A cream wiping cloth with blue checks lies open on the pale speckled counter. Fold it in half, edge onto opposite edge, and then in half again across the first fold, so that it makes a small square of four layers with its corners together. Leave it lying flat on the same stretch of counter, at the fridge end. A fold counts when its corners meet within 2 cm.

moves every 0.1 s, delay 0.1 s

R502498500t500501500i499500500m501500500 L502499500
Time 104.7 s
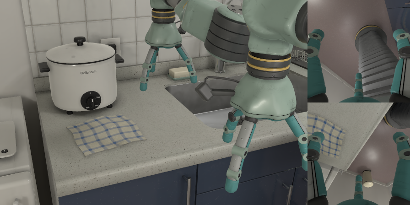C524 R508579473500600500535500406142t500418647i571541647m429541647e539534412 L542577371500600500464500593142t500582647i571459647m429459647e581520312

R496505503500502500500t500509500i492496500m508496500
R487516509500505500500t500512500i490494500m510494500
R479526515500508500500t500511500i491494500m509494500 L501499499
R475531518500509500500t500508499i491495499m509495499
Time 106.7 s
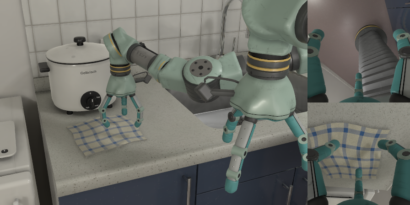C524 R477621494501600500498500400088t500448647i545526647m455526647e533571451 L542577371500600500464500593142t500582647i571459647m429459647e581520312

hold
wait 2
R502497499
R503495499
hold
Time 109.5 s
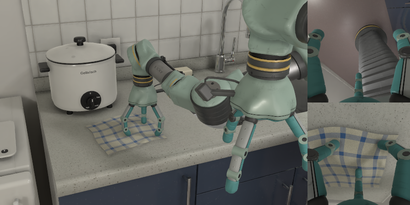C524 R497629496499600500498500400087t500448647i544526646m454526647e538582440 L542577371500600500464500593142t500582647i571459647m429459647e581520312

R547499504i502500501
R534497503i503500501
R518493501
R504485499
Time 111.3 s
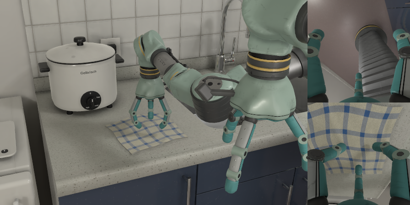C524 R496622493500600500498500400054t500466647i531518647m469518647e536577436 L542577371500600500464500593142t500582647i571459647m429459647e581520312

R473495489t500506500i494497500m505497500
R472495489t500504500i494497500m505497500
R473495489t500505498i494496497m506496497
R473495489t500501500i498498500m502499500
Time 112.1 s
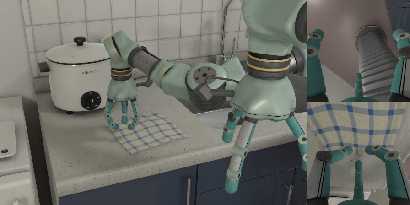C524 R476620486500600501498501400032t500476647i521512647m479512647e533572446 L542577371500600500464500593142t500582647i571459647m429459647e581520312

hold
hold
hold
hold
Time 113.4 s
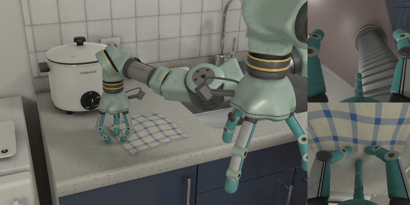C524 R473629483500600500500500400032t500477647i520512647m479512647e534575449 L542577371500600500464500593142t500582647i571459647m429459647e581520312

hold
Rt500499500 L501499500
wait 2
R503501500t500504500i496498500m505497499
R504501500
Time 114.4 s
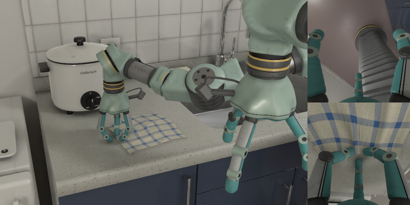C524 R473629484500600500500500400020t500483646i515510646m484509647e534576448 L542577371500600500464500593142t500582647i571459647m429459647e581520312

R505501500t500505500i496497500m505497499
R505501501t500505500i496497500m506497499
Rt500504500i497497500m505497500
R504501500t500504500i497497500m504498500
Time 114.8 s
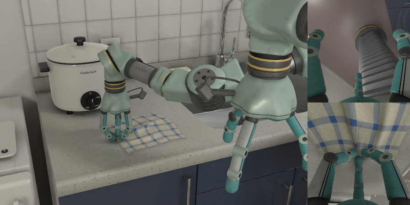C524 R474629484500600500500500400007t500489646i510507646m489506646e534576448 L542577371500600500464500593142t500582647i571459647m429459647e581520312

Rt500504501i497498501m504498500
R504501500i497498501m505497500
Rt500501500i496497500
R504499500t500499499i500499499m506496499
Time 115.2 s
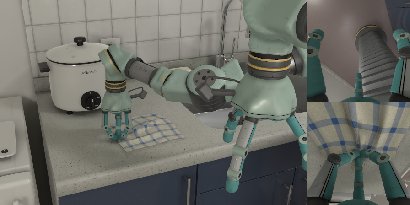C524 R474629484500600500500500400002t500492647i508506647m492505648e534576448 L542577371500600500464500593142t500582647i571459647m429459647e581519312

R510487504498500504500m508496498
R518473510495500508500t500502499i498498499m504498498
R527465515492500513500t500514493i483490490m517491488
R535469518491500516500t500525485i470483477m529484474e501498485
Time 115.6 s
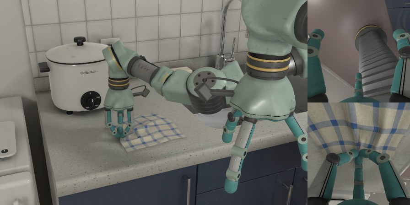C524 R477625486494600496500496400000t500491647i508504647m495503648e535576443 L541577371500600500464500593142t500582647i571459647m429459647e581519312

R543482523491500516500t500530478i464480465m536480462
R547495527491500515500
R549507528493500512500
R549513528494500509500i466480466
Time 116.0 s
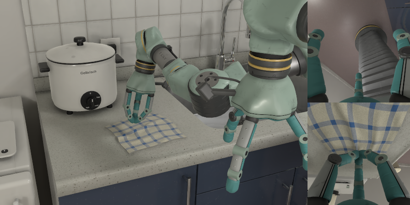C524 R491619494475596485502485401000t500494645i505503646m495503647e535576441 L542577371500600500464500593142t500582647i571459647m429459647e581519312

R546514526495500509500
R541511523494500510500t500523484i472483474m530483471
R528507515t500517489i478486482m524487480
Rt500510493i486491489m517491487
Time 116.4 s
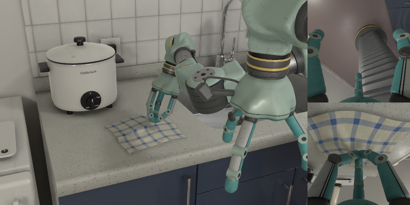C524 R505624502464591479504479402000t500494645i505503646m495503647e534575446 L542577371500600500464500593142t500582647i571459647m429459647e581519312

Rt500504497i494495495m509496494
R502498499t500500499i499498498m503499497
R502498499500500500500
hold
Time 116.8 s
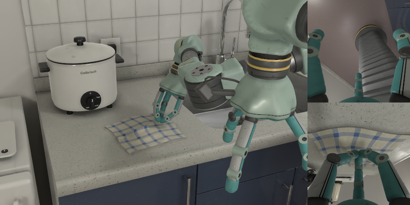C524 R507625503463590478504478402000t500492646i507503646m494503647e534574446 L542577371500600500464500593142t500582647i571459647m429459647e581519312

hold
R491494494502500498500t500500499i500499499m502500499
R480491488504499495500t500490501i508504501m493505501
R472489482505499492500t500481501i517509501m483511501
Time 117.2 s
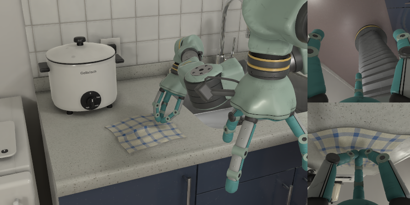C524 R506624503464591479504479402001t500491645i508503645m494504646e534575445 L542577371500600500464500593142t500582647i571459647m429459647e581519312

R471488481506500490500t500480501i519511501m480512501
R471488481506500490500i513508501m485508500
R471489482506500491500t500495500m493504500
R471491482506500491500i502502500
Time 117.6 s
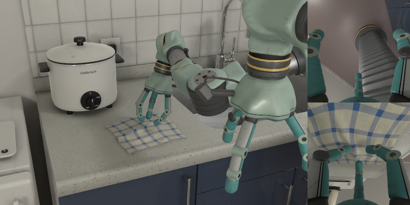C524 R495621497475596485503485401042t500470646i525513647m475515647e535576441 L542577371500600500464500593142t500582647i571459647m429459647e581519312

R472493482505500491500i500501500
R473496482505500491500m500500499
R474498483505500492500t500501500
R474499483506500492500m500499500
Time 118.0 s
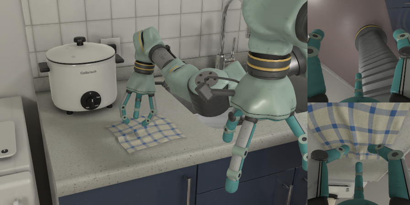C524 R485619491486599491501491400044t500470647i526515647m475515647e535575441 L542577371500600500464500593142t500582647i571459647m429459647e581519312

R474499484506500492500i499500500m500499500
R474499484505500492500
R476499484505500493500
R484499488503500495500
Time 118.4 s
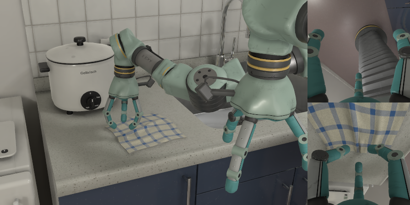C524 R476620486496600497501497400043t500471647i525515647m474515647e533573446 L542577371500600500464500593142t500582647i571459647m429459647e581519312

hold
hold
hold
hold
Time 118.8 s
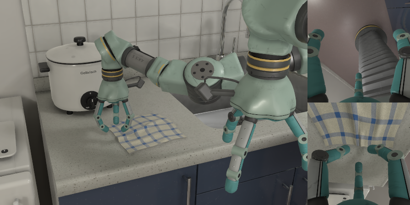C524 R473620484500600499501499400043t500471647i525515647m474515647e533571448 L542577371500600500464500593142t500582647i571459647m429459647e581519312

hold
R502508499501501500500
R502517499
R502521499
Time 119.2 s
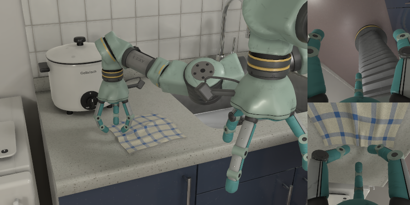C524 R473623484500600500500500400043t500471647i525515647m474515647e533573448 L542577371500600500464500593142t500582647i571459647m429459647e581519312

R502518500
R502513500500500501500
R502511500
R502506499
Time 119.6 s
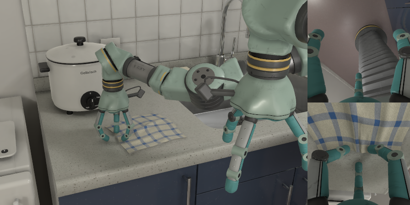C524 R472629484500600500500500400043t500471647i525515647m474515647e534576449 L542577371500600500464500593142t500582647i571459647m429459647e581519312

hold
hold
hold
Rt500504500i497498500m504498500
R503502500
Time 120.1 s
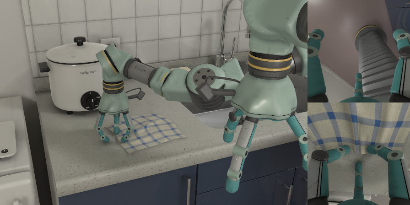C524 R472629484500600500500500400042t500471646i525514646m475515647e534576449 L542577371500600500464500593142t500582647i571459647m429459647e581519312

R504502500t500504500i496498500m504498500
Rt500504500i497498500m504497500
R505502500t500504501i497498501m504497500
Rt500504501m504497500
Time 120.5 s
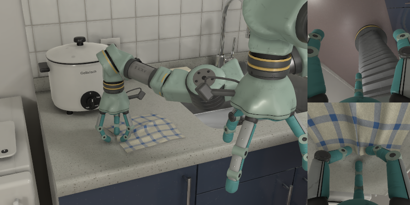C524 R473629484499600500500500400031t500477646i520512646m479512647e535576449 L542577371500600500464500593142t500582647i571459647m429459647e581519312

R505502500499500499500t500504501i497498501m504498500
Rt500504500i497498500m505498500
R504502500t500505500i497497500m505498500
R504502500t500504500i497497500m505497500
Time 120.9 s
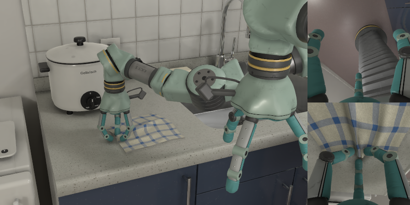C524 R473629484500600500500500400020t500483646i516510646m484509647e535576449 L542577371500600500464500593142t500582647i571459647m429459647e581519312

R505502500t500504501i497498501m504497500
R505502500t500504501i497498501m505497500
R505502500t500504501i496498501m505497500
R505502500t500504500i496497500m505497499
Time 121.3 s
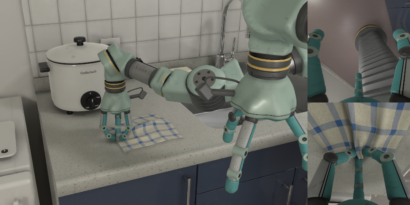C524 R474629485500600500500500400009t500489646i512507646m489506647e535577449 L542577371500600500464500593142t500582647i571459647m429459647e581519312

Rt500504500i496497500m505497499
Rt500504500i496497500m505497499
Rt500499500i500499500m506497499
R503502500t500506497i492495496m509495495
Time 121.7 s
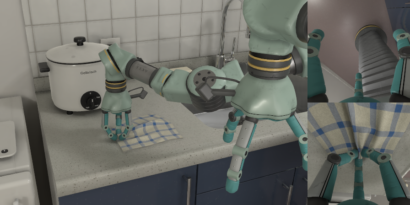C524 R474629485500600500500500400004t500492647i510506647m490505648e535577449 L542577371500600500464500593142t500582647i571459647m429459647e581519312

R504494500t500518489i478486484m524487483
R506486502t500529481i466480470m535481469
R505484501t500531477i463479464m537480463
Rm536480465
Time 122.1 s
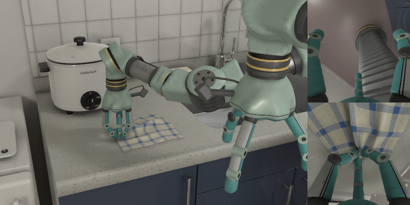C524 R475627485500600499500499400001t500494646i509506647m492503646e534576448 L542577371500600500464500593142t500582647i571459647m429459647e581519312

Ri463478465
hold
hold
hold
hold
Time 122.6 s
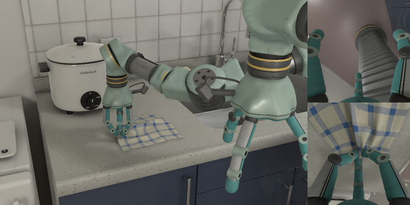C524 R475626485500600500500500400001t500494646i509506647m493503646e534575447 L542577371500600500464500593142t500582647i571459647m429459647e581519312

hold
Rt500529478
hold
hold
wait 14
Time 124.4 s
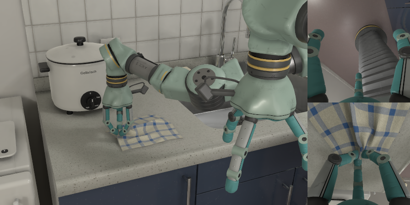C524 R475626485500600500500500400000t500494646i507507646m493501646e534575447 L542577371500600500464500593142t500582647i571459647m429459647e581519312

hold
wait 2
R508488503496500508500
R515478507491500517500e504508484
R524473511487500524500e504508481
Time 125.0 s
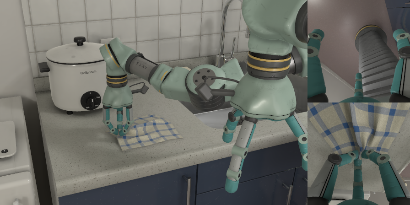C524 R476624486496600497500497400000t500494646i507507646m493501646e535576444 L542577371500600500464500593142t500582647i571459647m429459647e581519312

R531475515485500526500
R537484518486500524500
R540494521488500520500
R542504522491500515500
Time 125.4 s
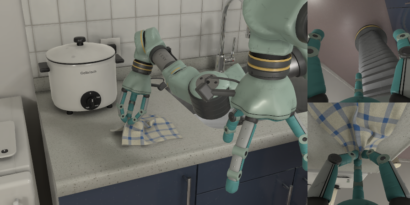C524 R485617490466592481503481402000t500494646i507507646m493501646e535577440 L542577371500600500464500593142t500582647i571459647m429459647e581519312

R543511523493500512500e495489509
R534510517496499508500e494486509
R521506509498499504500
R509501502
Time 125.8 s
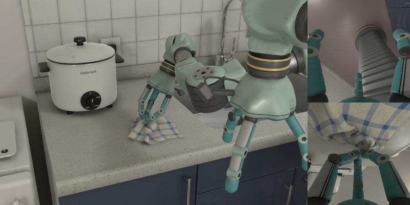C524 R498620497454585474506474404000t500494646i507507646m493501646e534572443 L542577371500600500464500593142t500582647i571459647m429459647e581520312

Rm535483466
hold
hold
R487495492503500494500
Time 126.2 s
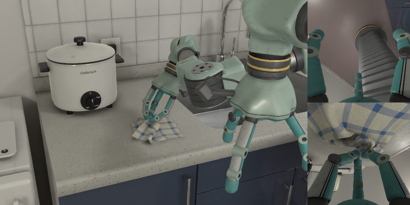C524 R499621497454585474507474404000t500494646i507507646m493501646e533572443 L542577371500600500464500593142t500582647i571459647m429459647e581520312

R474492485507500487500
R464492478510500483500
R463495478512500481500
R465501479512500481500
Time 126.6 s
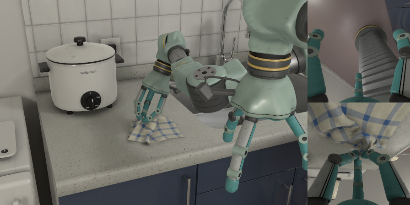C524 R490619493467592480504480402000t500494646i507507646m493501646e535575439 L542577371500600500464500593142t500582647i571459647m429459647e581520312

R468506481512501481500
R472510484511501483500
R476512486510501485500
R481514488508500488500
